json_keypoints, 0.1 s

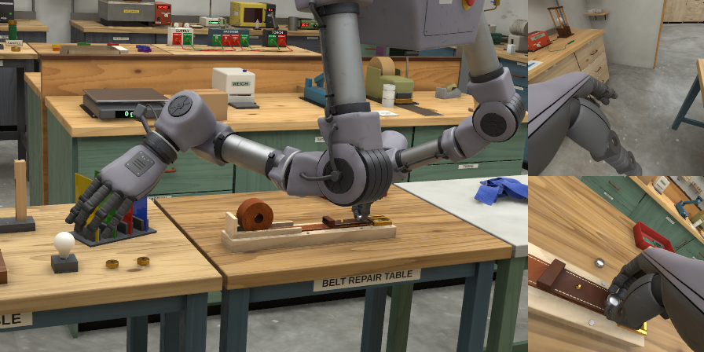R 298 -457 56, -1 1 -100, 78 -63 -1, 16, tips 14 32 124, 22 63 125, 5 63 125, -12 42 56, -28 40 51. L 328 412 248, 48 9 -87, 17 -98 0, 96, tips 15 12 123, 26 -105 124, 5 -106 125, -16 -106 122, -40 -102 103. Base. Camera -664 1326 682, 56 -79 -26, -80 -59 6
{"right": {"points": [299.0, -458.3, 175.6, 284.0, -445.4, 55.9, 312.3, -468.3, 55.4], "thumb": [14.2, 31.9, 124.0], "index": [21.9, 63.3, 124.9], "middle": [5.0, 63.3, 124.9], "ring": [-11.7, 42.0, 56.4], "little": [-27.7, 39.9, 51.2]}, "left": {"points": [270.4, 401.6, 352.3, 337.9, 354.9, 247.3, 317.8, 469.2, 247.7], "thumb": [15.0, 12.0, 123.1], "index": [25.9, -105.4, 124.4], "middle": [5.0, -106.2, 125.3], "ring": [-16.1, -106.4, 121.7], "little": [-39.7, -102.0, 103.2]}, "base": [0.0, 0.0, 0.000]}

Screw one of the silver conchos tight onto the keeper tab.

{"right": {"points": [301.1, -457.9, 176.5, 296.6, -447.8, 56.5, 305.1, -467.6, 56.4], "thumb": [15.8, 43.9, 121.1], "index": [21.0, 57.0, 123.1], "middle": [5.0, 57.6, 122.7], "ring": [-11.6, 42.1, 56.4], "little": [-27.4, 39.6, 51.7]}, "left": {"points": [270.7, 401.8, 352.4, 338.2, 355.1, 247.4, 318.1, 469.3, 247.7]}}
